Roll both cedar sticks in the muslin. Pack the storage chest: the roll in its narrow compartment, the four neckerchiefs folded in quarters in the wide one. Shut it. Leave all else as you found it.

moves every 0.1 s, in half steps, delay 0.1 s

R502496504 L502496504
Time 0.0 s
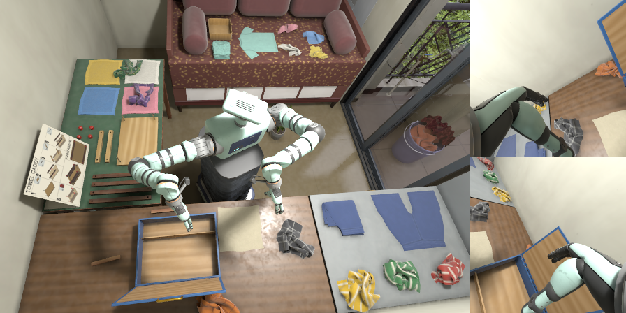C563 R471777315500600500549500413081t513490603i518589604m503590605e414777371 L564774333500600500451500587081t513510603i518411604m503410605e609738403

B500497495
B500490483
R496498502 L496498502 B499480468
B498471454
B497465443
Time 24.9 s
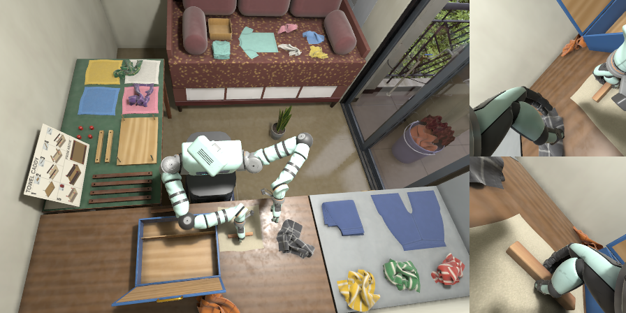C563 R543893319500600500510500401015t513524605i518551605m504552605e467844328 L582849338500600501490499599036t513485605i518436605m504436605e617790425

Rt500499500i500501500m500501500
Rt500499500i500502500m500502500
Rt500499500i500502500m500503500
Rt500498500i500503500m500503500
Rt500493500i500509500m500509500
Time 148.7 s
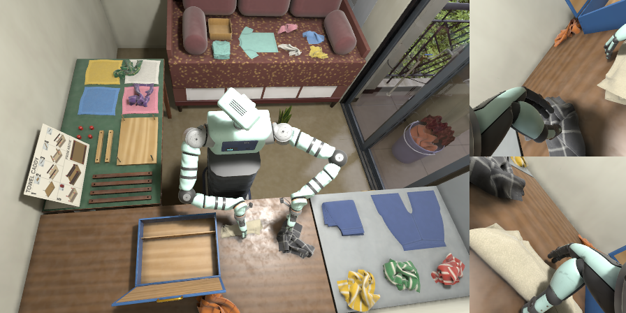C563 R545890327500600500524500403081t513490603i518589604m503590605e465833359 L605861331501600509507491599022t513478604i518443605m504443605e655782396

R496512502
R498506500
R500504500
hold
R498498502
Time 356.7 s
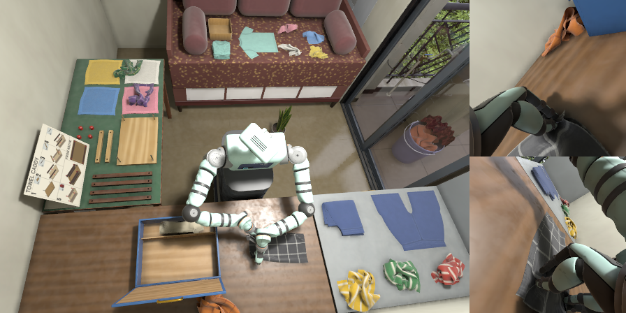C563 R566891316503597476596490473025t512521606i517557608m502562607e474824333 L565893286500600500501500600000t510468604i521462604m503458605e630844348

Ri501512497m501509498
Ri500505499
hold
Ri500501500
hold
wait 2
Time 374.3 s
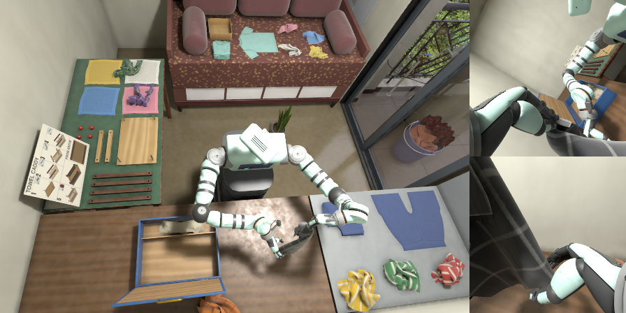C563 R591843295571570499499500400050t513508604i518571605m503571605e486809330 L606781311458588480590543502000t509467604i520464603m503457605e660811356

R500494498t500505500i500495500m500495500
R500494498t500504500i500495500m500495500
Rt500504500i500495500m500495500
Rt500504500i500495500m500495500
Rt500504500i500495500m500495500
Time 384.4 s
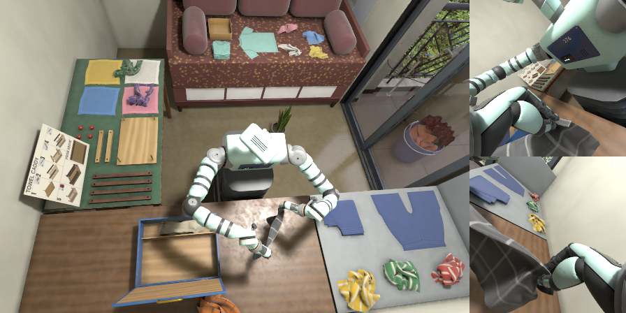C563 R565836287508600495587491451000t512531605i518542605m503541606e476797334 L595836347482597518594522476000t509467604i520464603m503457606e668843368

hold
hold
hold
hold
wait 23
R494480506500502500500 L500500498500498504500
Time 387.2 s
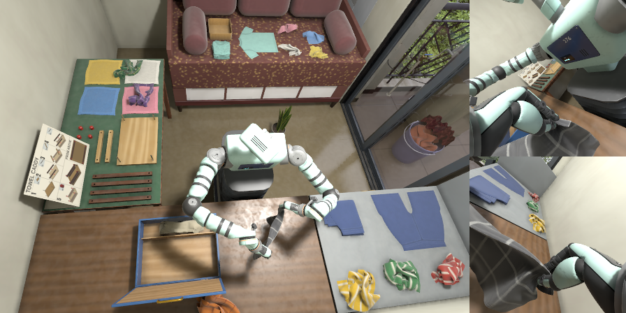C563 R565836287508600495587491451000t512531605i518542605m503541606e476797334 L595836347482597518594522476000t509467604i520464603m503457606e668843368

R488458507500504500500 L504504492499498510500
R481438511500508500500 L509510488499496516500
R477424515500510500500 L511514485499494518500
R483418523500510500500 L509514484499494520500
R490418532500510500500 L509514482499494520500
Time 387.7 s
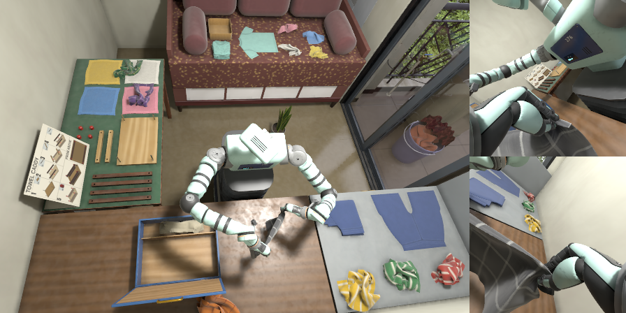C563 R561824289508600495584490446000t512531605i518542605m503541606e473791337 L596839344471594517592532479000t509467604i520464603m503457606e667849372

R498422538500510502500 L511514481499494520500e483546517
R504424542500510502500 L511514483499494522500
R513428547502510500500 L511516483499494522500
R521432549502512500500 L511516483499492520500
R531438552500512500500 L511516483501492520500
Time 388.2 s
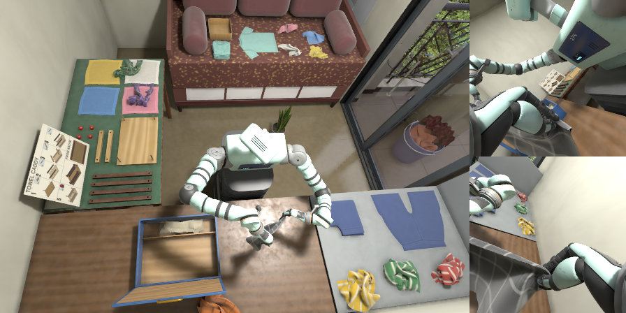C563 R562803299507600494578491438000t512531605i518542605m503541606e473778343 L599843338451586514584551483000t509467604i520464603m503457606e664861377

R539444552500510500500 L511516483501494520500
R538456544500508500500 L509512486499496516500
R530466534500506500500 L505510490499496512500
R521476525500504498500 L502508492500496508500
R511482517500504498500 L500504496500498506500
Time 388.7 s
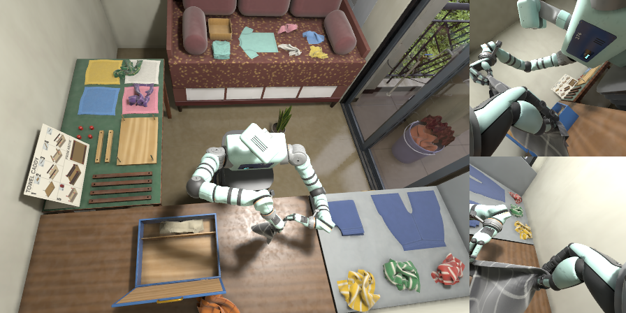C563 R571791311506600494572491431000t512532605i518543606m503541606e481767347 L601847334436576511575565488000t508467604i520464603m503456606e660869381

R504488508
hold
hold
hold
hold
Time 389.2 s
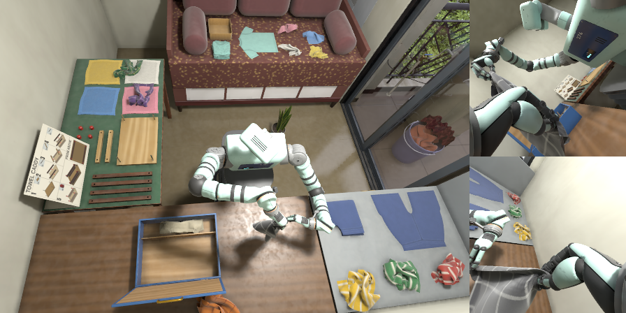C563 R573789313506600494571491430000t512532605i518543606m503541606e483765348 L601847333433574511573567488000t508467604i520464603m503455606e659870382

hold
hold
hold
hold
hold
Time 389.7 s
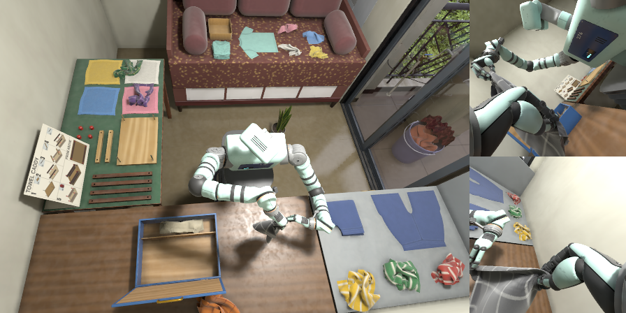C563 R573789313506600494571491430000t512532605i518543606m503541606e483765348 L601847333433574511573567488000t508467604i520464603m503455606e659870382

hold
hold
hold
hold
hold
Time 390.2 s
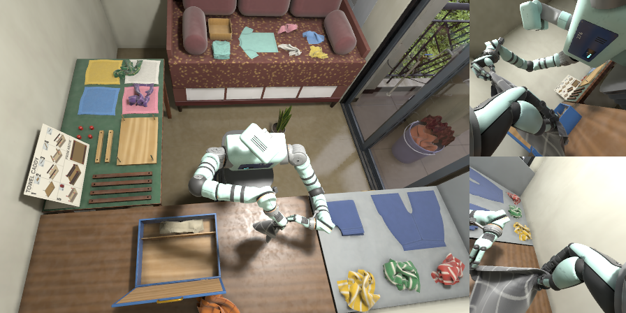C563 R573789313506600494571491430000t512532605i518543606m503541606e483765348 L601847333433574511573567488000t508467604i520464603m503455606e659870382

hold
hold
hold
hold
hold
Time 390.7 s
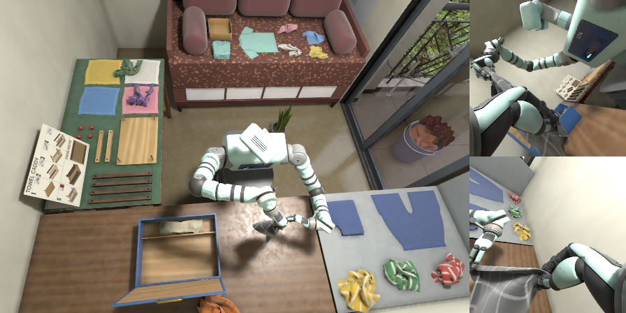C563 R573789313506600494571491430000t512532605i518543606m503541606e483765348 L601847333433574511573567488000t508467604i520464603m503455606e659870382

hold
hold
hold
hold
R496496502 L498498504500500498500
R484504499 L498496506498500494500
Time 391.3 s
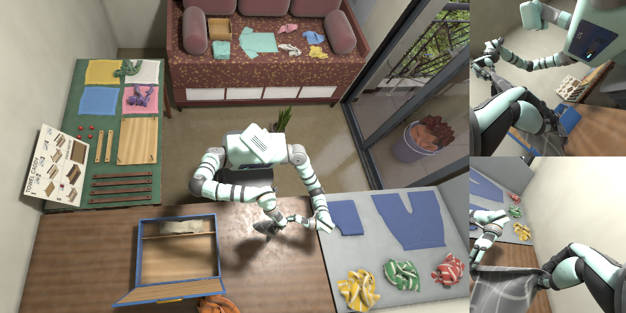C563 R573789313506600494571491430000t512532605i518543606m503541606e483765348 L601847333433574511573567488000t508467604i520464603m503455606e659870382

R470516496e474508501 L496494508499502490500
R454530491500502500500 L491490512499504486500
R443540487 L489486515497504484500
R439548487502502500500 L491486516495504482500
R441550489502504500500 L491486516495504482500
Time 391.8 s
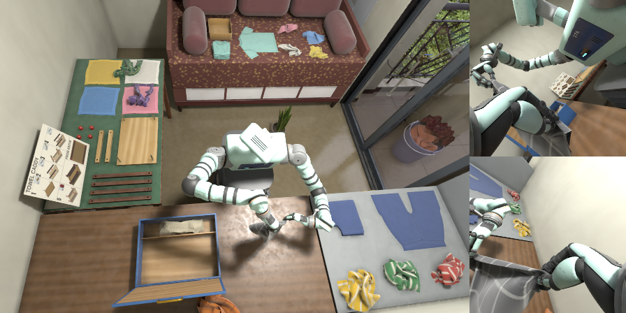C563 R564796311507600493570490430000t512532605i518543606m503541606e474769349 L601846335441580510579560485000t508467604i520464603m503456606e661866381

R442552493500504500500 L491486516497504482500
R444554497 L491486516497504482500
R450558499500502502500 L491486516495504482500e507476480
R456562502502504502500 L491486516497504482500e505476480
R460564506502504500500 L493486516497506482500
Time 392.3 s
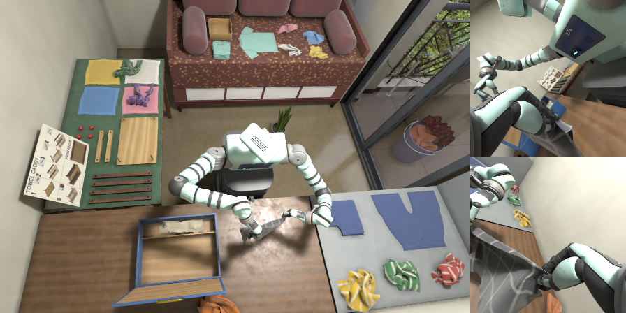C563 R549812308506600493568490428000t512532605i518543606m503541606e459778351 L599844338457590509587544480000t508467604i520464603m503456606e665859377

R462566508500504500500 L493486516495506484500
R467568512 L491488518497504484500
R475566517500502500500 L491488516497504484500
R481558515500502500500 L493488512497504486500
R485546513 L495490510497502488500
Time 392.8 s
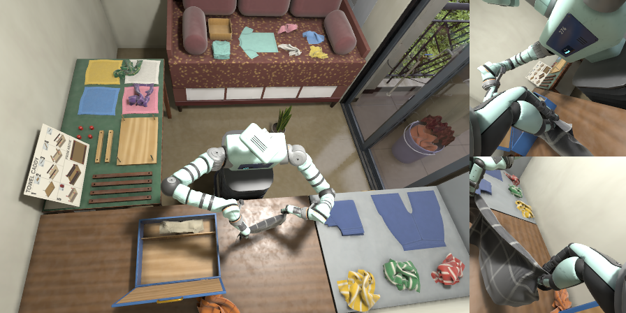C563 R540831311506600493566490426000t512532605i518543606m503540606e450786354 L597841342473596507593528475000t508466604i520464603m503456606e667851372

R491532510502502500500 L498492508498502492500
R494518508 L500494508498502496500
R498506506 L500496506500500498500
R500500504
L500496502500500500500
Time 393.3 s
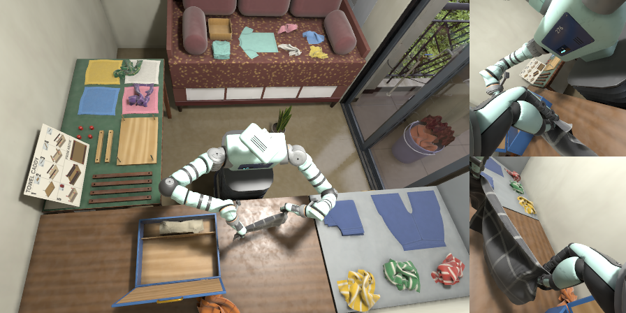C563 R537840313507600494565491425000t512532605i518543606m503540606e448790354 L597840344480598506594521473000t508466604i520464603m503456606e668847371

hold
hold
R500496502
L500498502
hold
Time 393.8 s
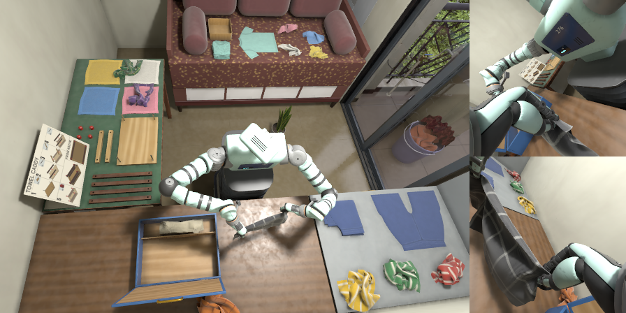C563 R537840313506600494565491425000t512532605i518543606m503540606e448790354 L597840344480598506594521473000t508466604i520464603m503456606e668847371

hold
hold
hold
hold
R504500492498502500500e508498492 L505498490500498500500
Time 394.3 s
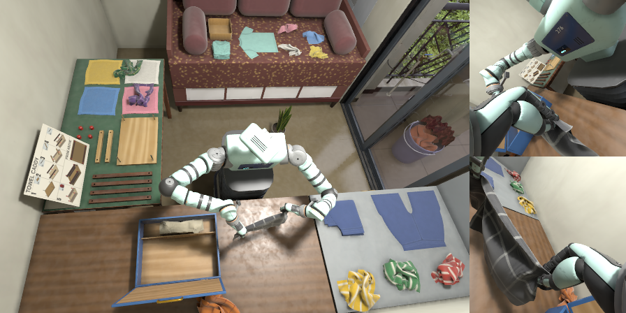C563 R537840313506600494565491425000t512532605i518543606m503540606e448790354 L597840344480598506594521473000t508466604i520464603m503456606e668847371

R511502481e519494485 L511502475498496498500
R518502469500502502500e525500475 L520504461498496498500
R522504461500502500500 L527506451500494498500
R524506459500504500500 L529508448500492498500
R522506457 L527506447498492496500e491496487
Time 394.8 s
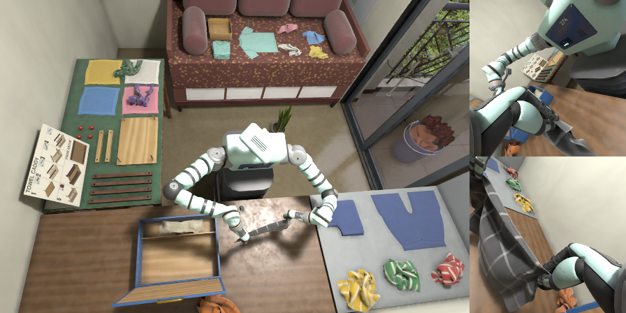C563 R542842303506600494563492423000t512532605i518543606m503540606e455790348 L602842332481598506595520478000t508466604i520464603m503456606e667845369

R522506457498502500500 L527504447498492496500
R522506459498504498500 L527506445498492498500
R524506459 L527506445496492498500
R524506459498502500500 L529506448496492496500
R522506459498504500500 L529506448498492496500
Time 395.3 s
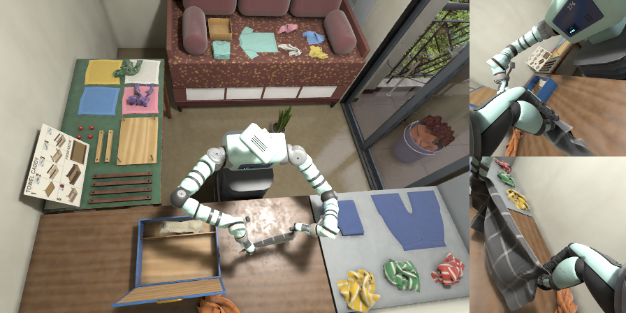C563 R548844292506600494561491422000t512532605i518543606m503540606e461792342 L609844318482598504597518484000t508466604i520464603m503456606e665843366

R522504457 L527506445498492496500
R522504457498502500500 L527504445498492496500e475490473
R522506459498504500500 L527506447498492496500
R520512465 L523510453498492496500
R516516473498502500500 L518516463496492496500
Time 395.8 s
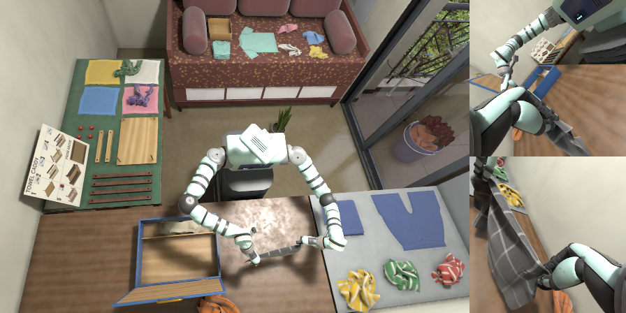C563 R555847279505600493559491420000t512532605i518543606m503540606e473797335 L618848301485599503598515491000t508466604i520464603m503456606e659839359

R509530490 L511530485
R500544508 L500544506
R495552522e498522496 L495550520
R492550530 L492550528
R490546538 L490546538
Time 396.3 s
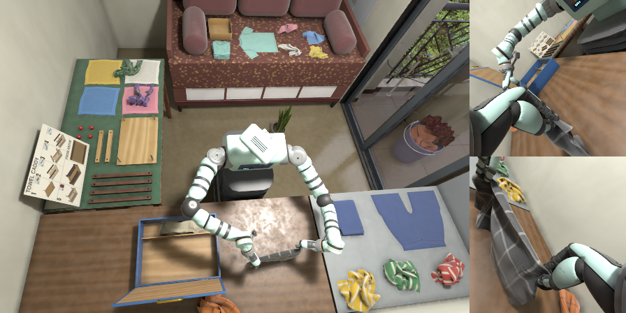C563 R555860280505600492558491419000t512532605i518543606m503540606e473802334 L619860302486599501599514493000t508466604i520464603m503456606e659848363

R487540545 L487540545
R487538549 L487536549
R487536551 L487536551e502544536
R487536551 L487536551e500544538
R487538551502500500500 L487536551e502540538
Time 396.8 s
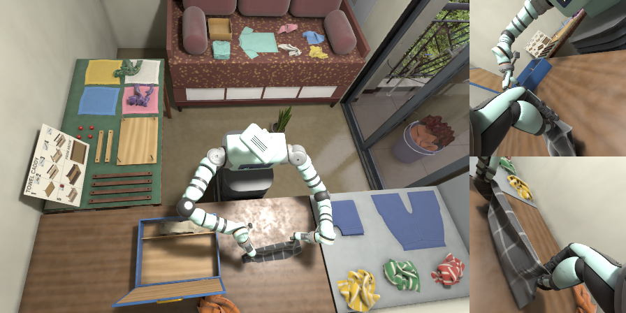C563 R552871293505600492558490419000t512532605i518543606m503540606e467808336 L615872315486599500599514493000t508466604i520464603m503456606e662860374

R487536553504498500500 L487534551502502500500e502534538
R487532551504496502500 L487532553502506500500e500530538
R487530553504494504500 L487530553500506500500e500528538
R487530555506494504500 L487530553500506502500e500528538
R487530553506494504500 L487530553502508502500e498528538
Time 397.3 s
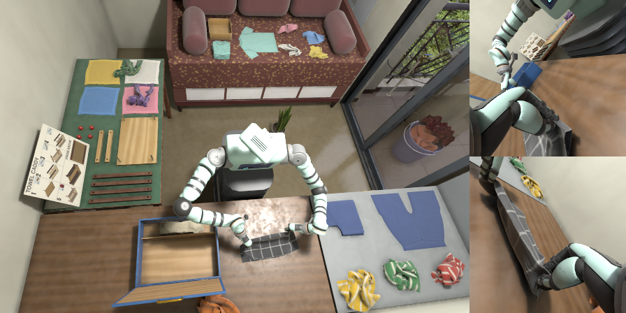C563 R549880306504600495561494421000t512532605i518543606m503540606e464812337 L612880328486599501599514490000t508466604i520464603m503456606e662868384

R489530551506494504500 L487528553502506500500
R490526543504496502500 L487524545500504500500
R492520536504496502500 L490518536500504500500
R495512526 L493512526502504500500
R495506518502498502500 L495506516
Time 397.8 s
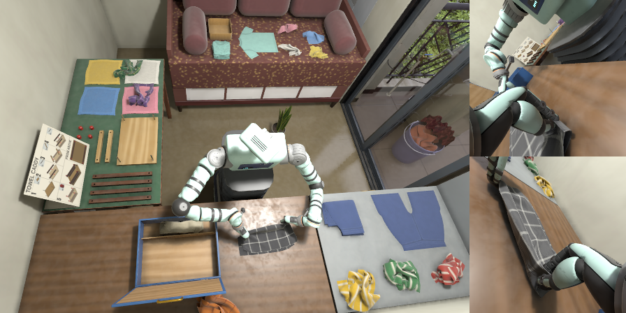C563 R546888318501600499565499424000t512532605i518543606m503540606e461817338 L609888340486599502598514485000t508466604i520464603m503456606e662874395

R497502510 L500502508
L500500504
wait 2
Rt502518492
Rt501511495i499494497m500500498 Lt505493497i498499500m500501498
Rt501497498i500507500m500510499 Lt505508501i499485503m500489500
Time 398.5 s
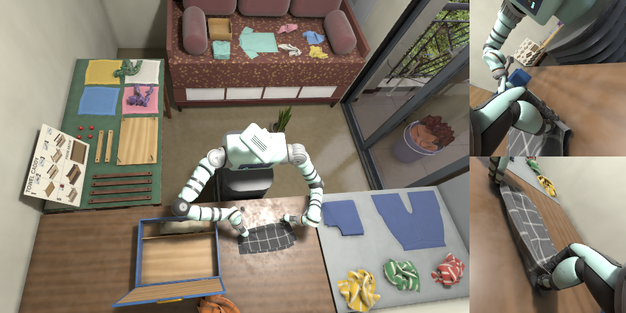C563 R546889320500600500565500424000t512532605i518543606m503540606e461818338 L609889341486599502598514485000t508466604i519464603m503456606e662875396

Rt500487500i500513500m500522502 Lt505519501i500474503m500478500
Rt500484500i500516500m501518500 Lt505522501i500471501m500481500
Rt500488501i500513500 Lt502515500i499481498
Rm500503499
Lt500501500
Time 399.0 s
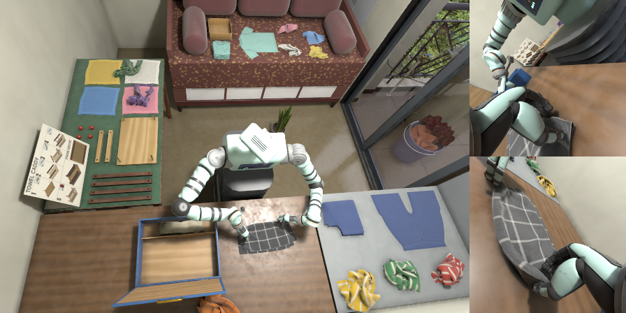C563 R546889320500600500565500424029t513518604i518559605m504560605e461818338 L609889341486599502598514485039t513487605i518436605m503435606e662875396

hold
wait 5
R498494502 L500494502
R498486508 L500484506
R497476514 L500472508
R495468516 L510462503500494500500e512486493
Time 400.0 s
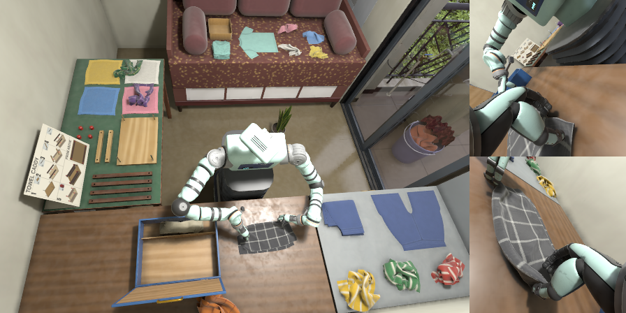C563 R546887321500600500565500424031t513517605i518561605m503561605e460816339 L609887342486599502598514485040t513487605i518434605m503435606e664873396

R495464510 L522458495500486500500
R496464504498500498500 L533460486500480500500
R496468498 L539464478500476500500
R498470494498500498500 L541466476500472500500
R498472492498500498500 L543466474500472500500
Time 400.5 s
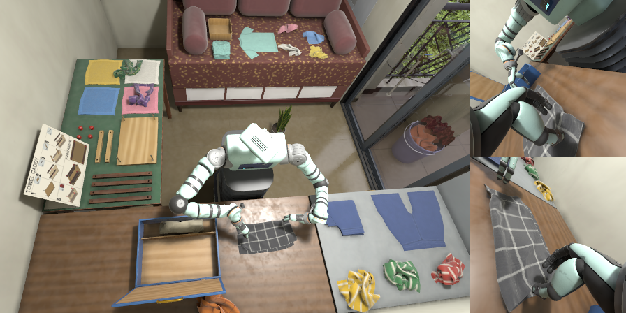C563 R545879322501600499565498424031t513517605i518561605m503561605e458811340 L616878339486599500599514499040t513487605i518434605m503435606e668869396

R499474490 L546470472500474502500e510488499
R499478488498500500500 L546474470498476504500e504494498
R501484484 L546478468495480510500e500498498
R505486482500500500500 L548480467495484514500e498500494
R505488482e512486495 L548482467495486516500
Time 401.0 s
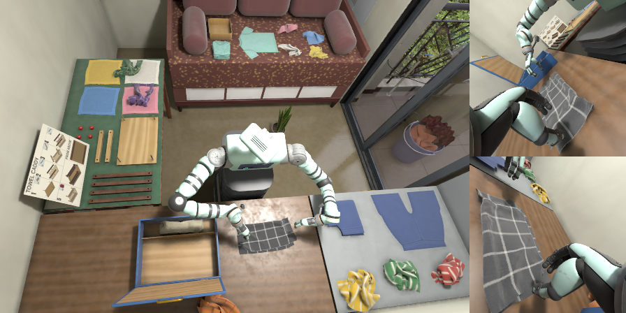C563 R545873318502600497565497424031t513517605i518561605m503561605e457807341 L628870330482598496596519522040t513487605i518434605m503435606e671866397

R505490482 L546484466495486516500
R505490484502500500500 L538488472495488512500
R503492488 L529490480496490508500
R500494494 L521490485498494506500
R500496498 L513492491498496504500
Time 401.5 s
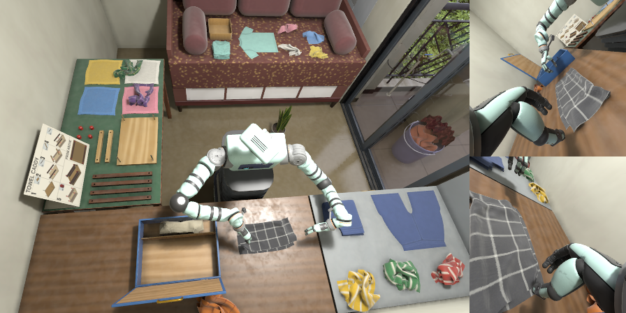C563 R546871313502600499565498424031t513517605i518561605m503561605e460805340 L640867321469594489589533533040t513487605i518434605m503435606e671865395

hold
hold
hold
R506506498
R514516493500500502500
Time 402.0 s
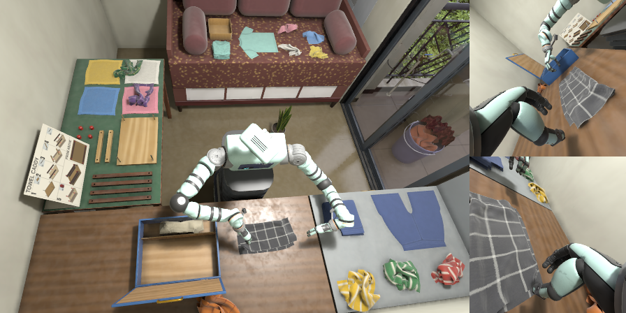C563 R547871312502600499565498424031t513517605i518561605m503561605e460805340 L642866320468594488588534534040t513487605i518434605m503435606e671865394

R521526487
R527536485
R529540486
R529538486500500500500
R527540487
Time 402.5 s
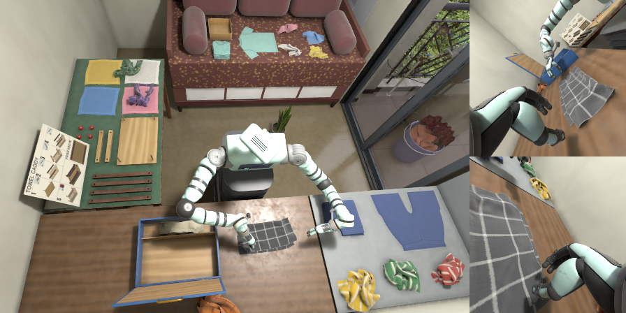C563 R554881308501600499565499424031t513517605i518561605m503561605e467811335 L642866319468594488588534534040t513487605i518434605m503435606e671865394

R521540489
R510536495
R502530500
R500522502
R498514502
